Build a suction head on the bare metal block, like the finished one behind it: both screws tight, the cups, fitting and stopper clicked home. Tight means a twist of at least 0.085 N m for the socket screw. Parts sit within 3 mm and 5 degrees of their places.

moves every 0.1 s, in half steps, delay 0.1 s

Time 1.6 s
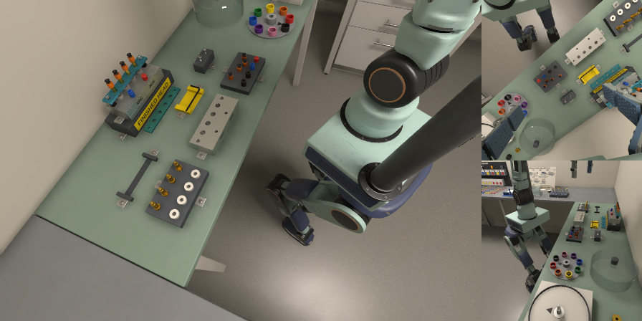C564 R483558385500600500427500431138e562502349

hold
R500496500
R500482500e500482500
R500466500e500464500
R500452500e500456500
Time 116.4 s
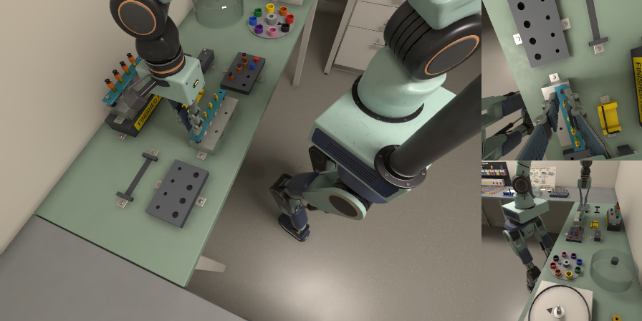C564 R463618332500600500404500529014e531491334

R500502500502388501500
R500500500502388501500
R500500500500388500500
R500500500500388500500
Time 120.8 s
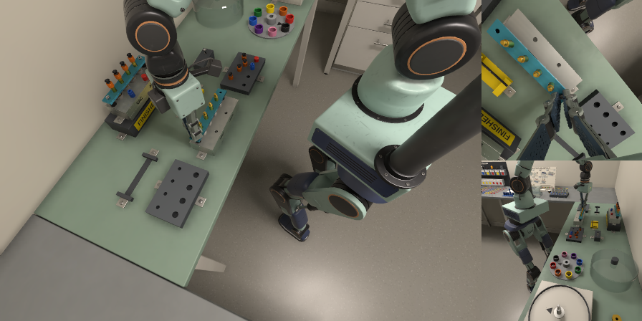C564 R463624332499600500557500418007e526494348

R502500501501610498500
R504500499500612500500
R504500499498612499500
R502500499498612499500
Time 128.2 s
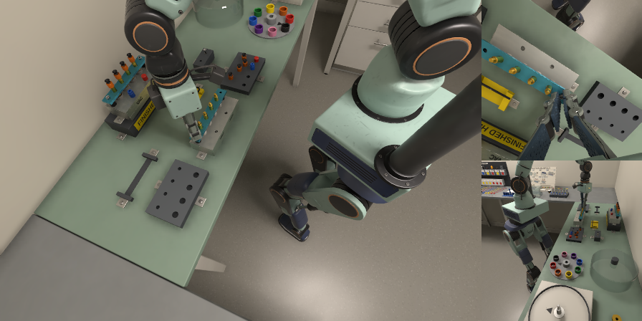C564 R463624332499600500534500406007e527494342

R502500499501592498500
R502500499498578499500
R502500499498570499500e502500478
R502500499500570500500
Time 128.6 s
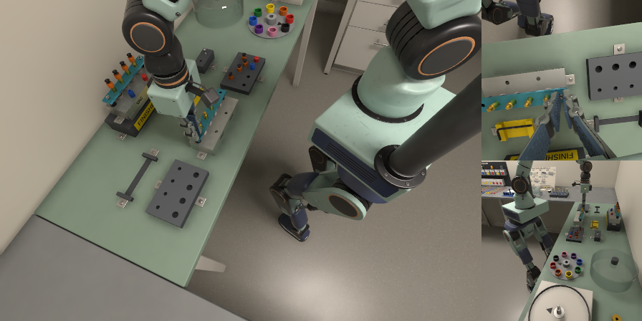C564 R463624332500600500469500405007e527494338

R502500499501568498500
R502500499499568498500
R502500499498568499500
R502500499500568500500
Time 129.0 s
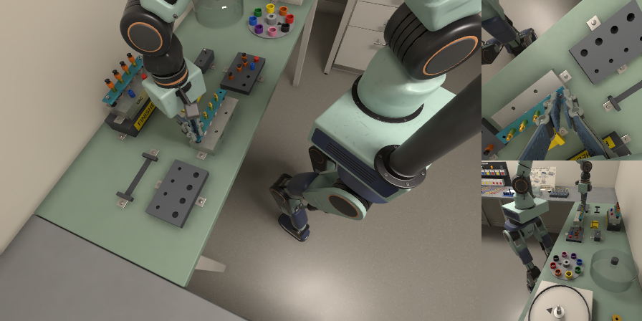C564 R463624332500600500426500433007e527494333

R502500499500568500500
R502500499500568500500
R502500499500568500500
R501500498499570498500
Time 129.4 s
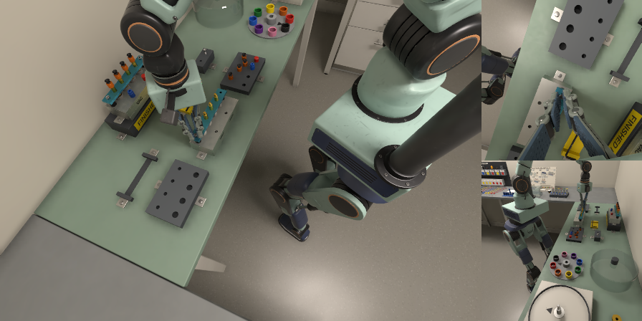C564 R463624332499600500402500478007e528494330

R501500498499570498500
R501500498500572500500
R501500498500570500500
R501500498500566500500
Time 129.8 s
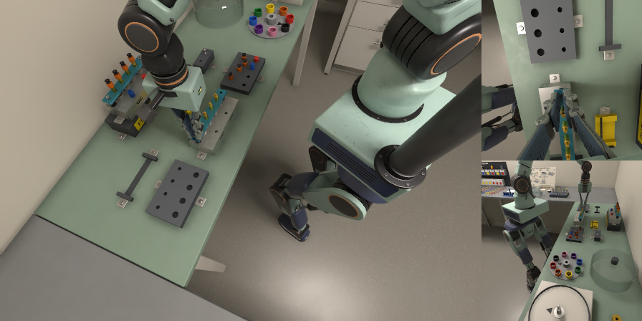C564 R463624332500600500404500529008e528495326

R500500500500542500500
hold
hold
R502500501500500500510
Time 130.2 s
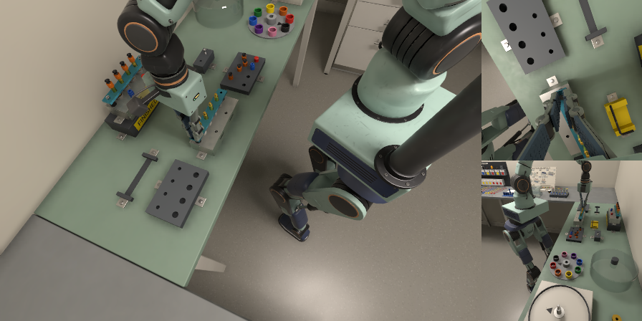C564 R463624332500600500415500552008e528495324

R502500501500500500505
hold
hold
R498498499
R500478500
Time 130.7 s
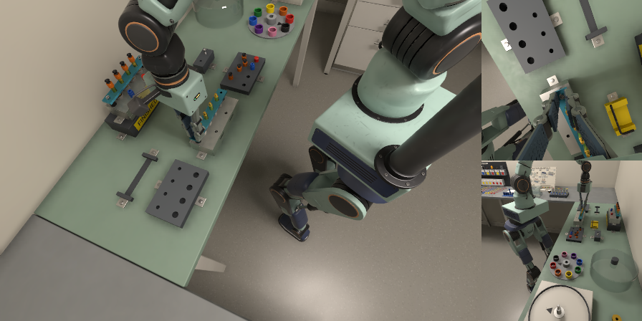C564 R463624332500600500415500552014e528495324

R499458502500498500500
R499454516500486500500
R499464537500470500505
R498480570500444500500
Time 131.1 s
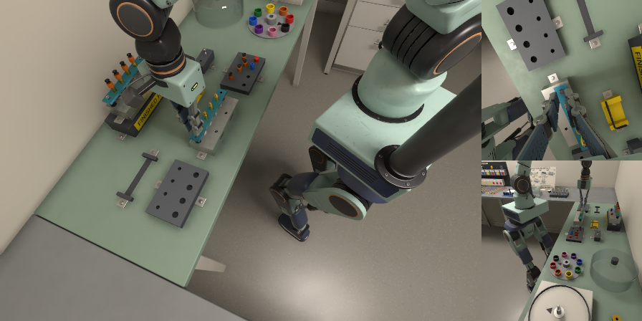C564 R463617333500600500412500548014e532493326

R499492598500422500500
R497500610500412500500
R497500610502408501500
R498500608502408501500
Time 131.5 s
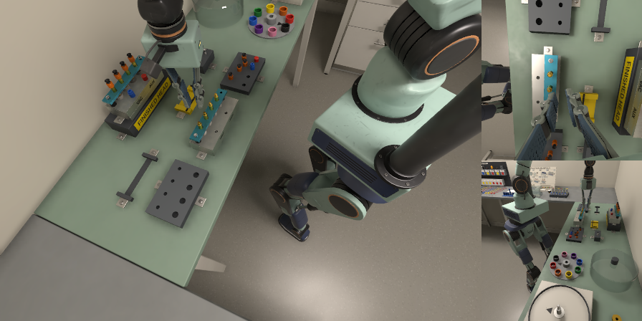C564 R463615352500600499400500498018e531491336

R498500608502408501500
R498500612502408501500e483512551
R498500612500408500500
R499500610502406501500
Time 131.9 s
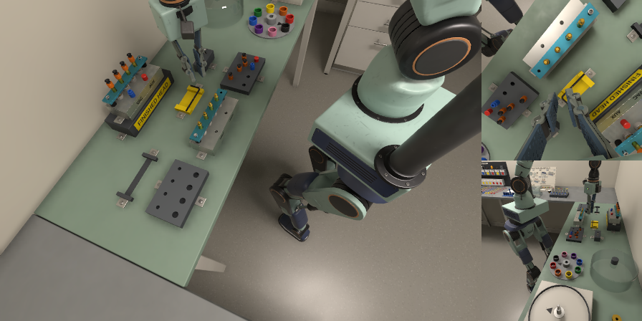C564 R463615376500600500424500436019e529493348

R497500610502406501500
R498500606502408501500
R498504606502412501500
R500518592502424501500
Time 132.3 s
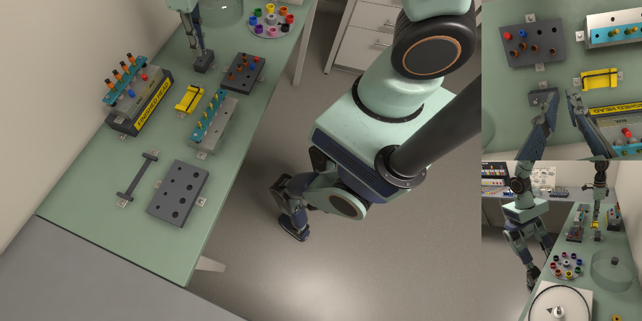C564 R462615399500600500482500402019e526497362

R499534568502442501500
R497546539502466501500
R498548514502486501500
R499532502
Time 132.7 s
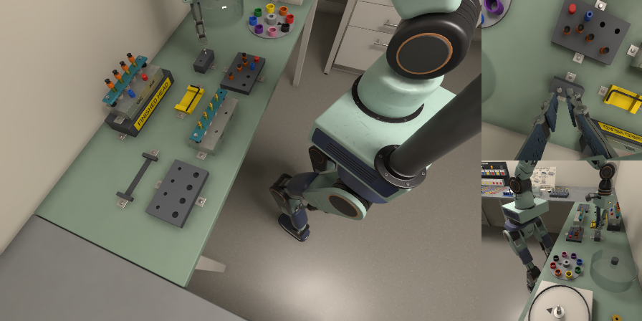C564 R462621415500600500526500403019e523503373

hold
hold
R500500500500500500500
R500502500
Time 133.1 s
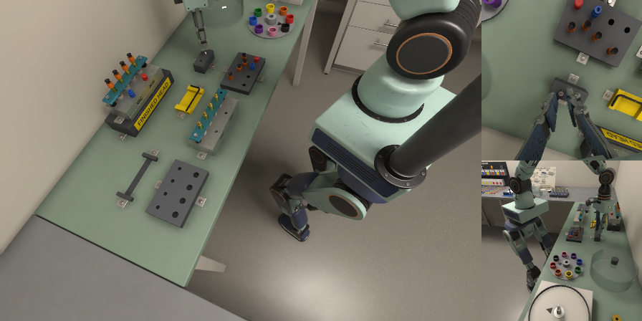C564 R462625415500600500528500404018e522505374

R502510501
R502520501
R499522502
R499516502
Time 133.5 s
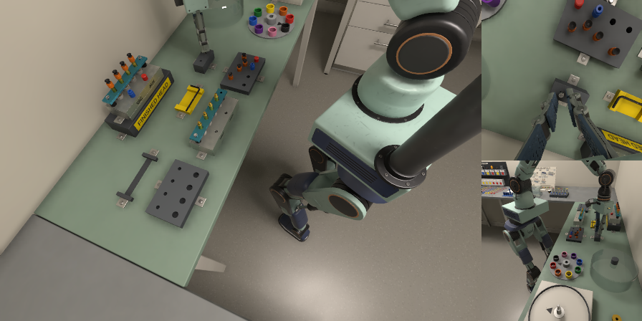C564 R462627415500600500528500404019e521505375

R500508500
hold
hold
R500500500500500500481
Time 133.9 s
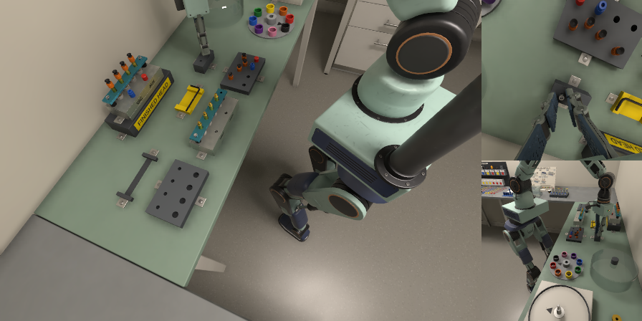C564 R462630415500600500528500404018e520506375

hold
hold
hold
hold
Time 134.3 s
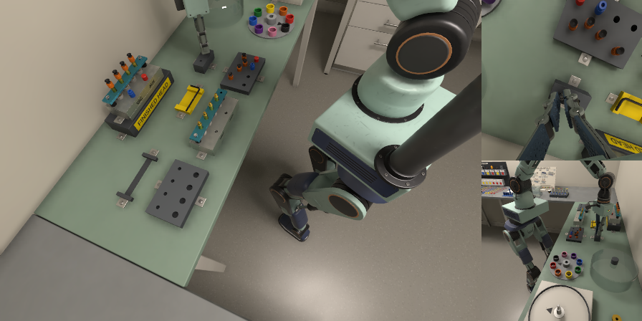C564 R462630415500600500528500404009e520506375

hold
hold
hold
R500480500
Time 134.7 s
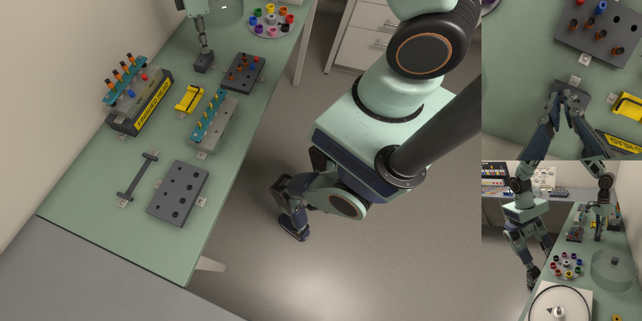C564 R462630415500600500528500404008e520506375

R500458500
R501438498500498500500
R502434492500490500500
R507444477500468500500
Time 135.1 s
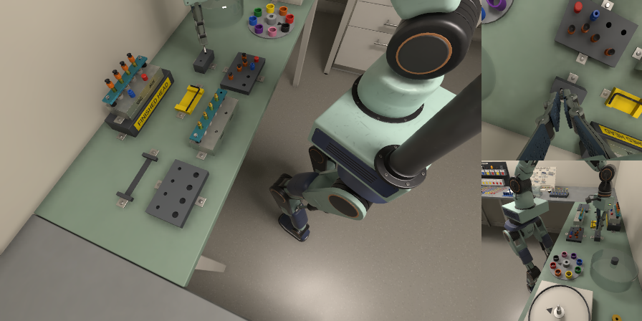C564 R462620415500600500529500404008e523503374

R514462460500442500500
R518482445501420498500
R522494433501404498500
R523502430501400498500
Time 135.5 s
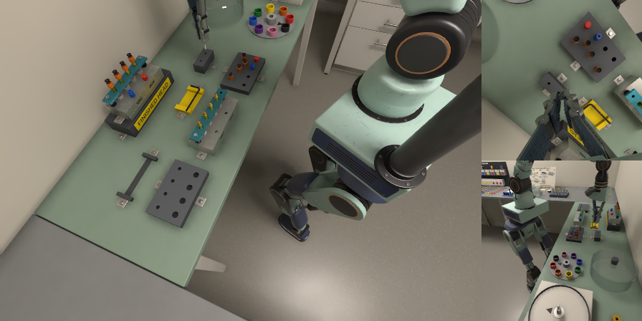C564 R465613405500600500570500429008e530497370

R525502430498400499500e528480481
R522500431498398499500
R521500429500398500500
R520502431500400500500
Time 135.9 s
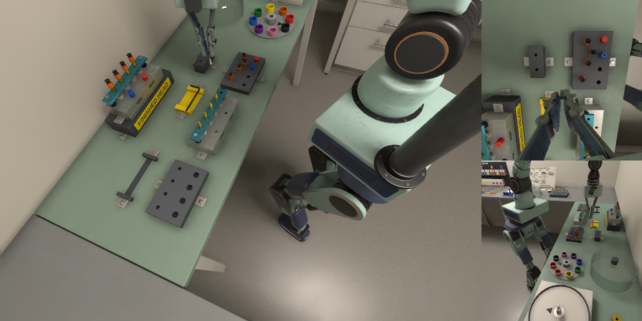C564 R470613390500600500600500498008e537492366

R523502430501400498500
R523500430501398498500
R522500431500402500500
R519500443498418499500
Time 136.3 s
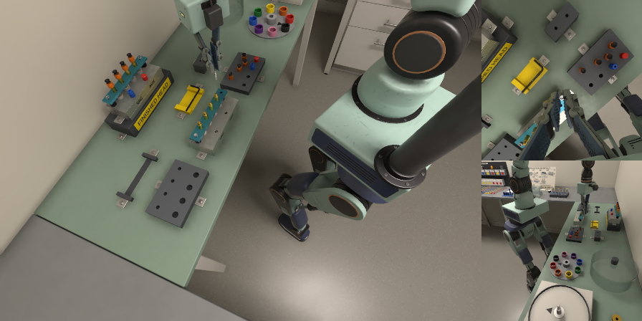C564 R475613375500600501574500567008e543489363

R514502460499440498500
R506502479499468498500
R502500492500490500500
hold
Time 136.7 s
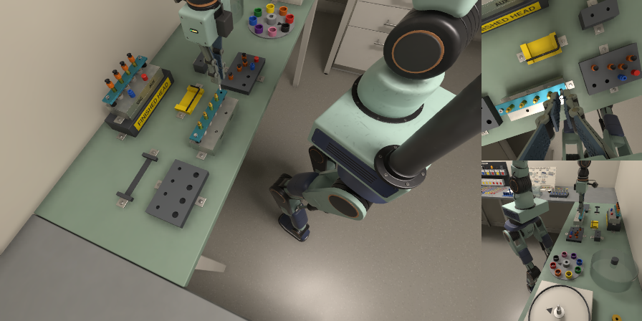C564 R478614367500600500545499590008e545488361

hold
hold
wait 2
R500508500
R501516498
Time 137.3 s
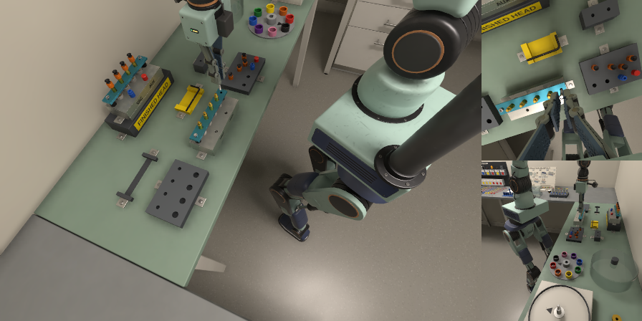C564 R478614367500600500545500589008e545488361

R501520498
R500516500
R500510500
hold
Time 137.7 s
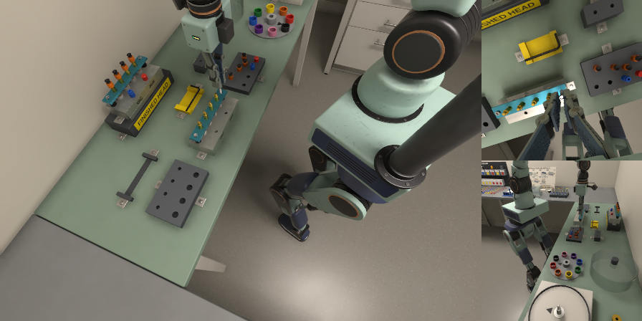C564 R478617367500600500545500589008e543489362

hold
hold
R500518500
R500534500
R498534499
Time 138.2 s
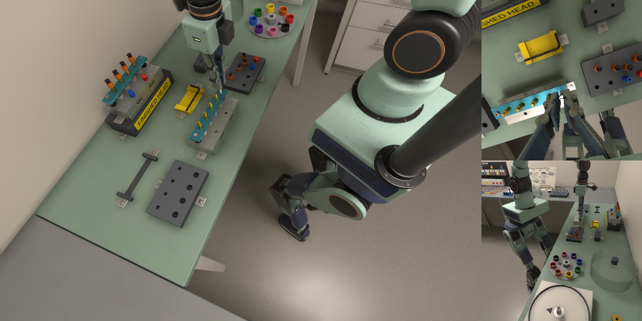C564 R478619367500600500545500589008e542489363

R500522500
R500510500
hold
hold
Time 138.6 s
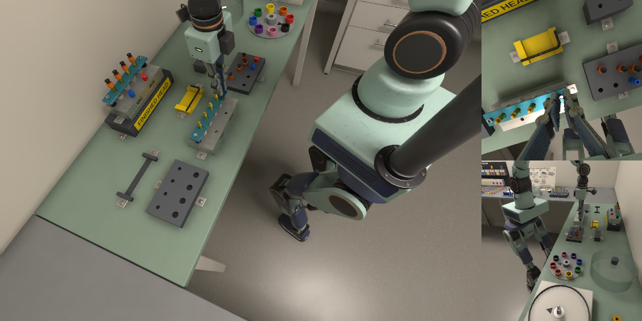C564 R478624367500600501545499589008e539491364

R500504500498546499500
R500504500498592499500
R500504500500612500500
R500504500500612500500
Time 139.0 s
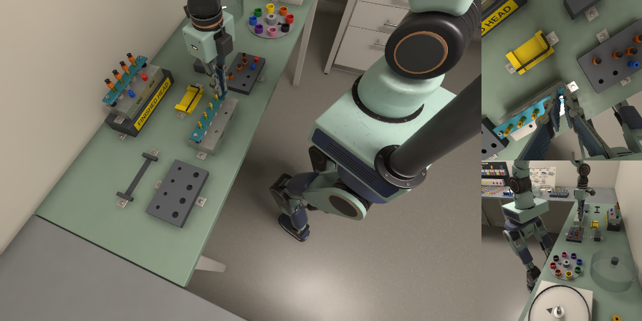C564 R478624367500600500571500570008e539491363

R500504500499612502500
R500504500500612500500
R500504500500612500500e491498472
R500504500500614500500
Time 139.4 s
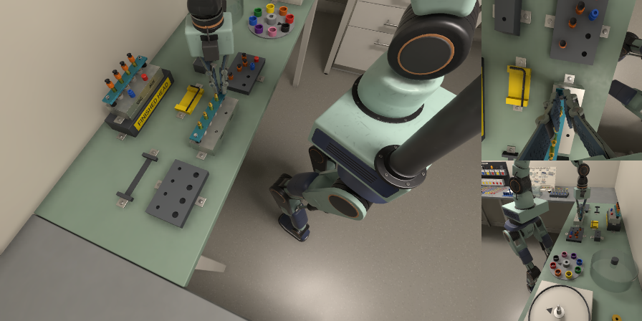C564 R478624367500600500600500494008e538490358

R500502500498614499500
R500502500498612499500
R500502500500612500500
R498502499500612500500
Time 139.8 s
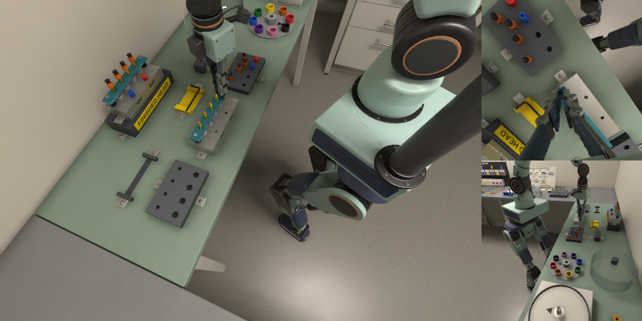C564 R478624367500600500562500422008e536490353

R498502499500614500500
R498502501500614500500
R498502501499612502500
R498502501499614502500e491502474
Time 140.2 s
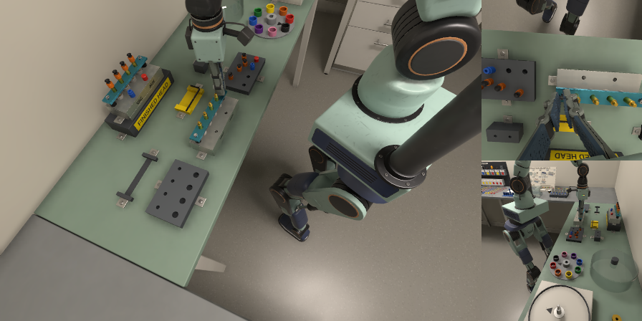C564 R478624367500600500484500401008e535490349

R498502501500614500500
R498500501500614500500
R499500502499614502500
R499500502499614502500
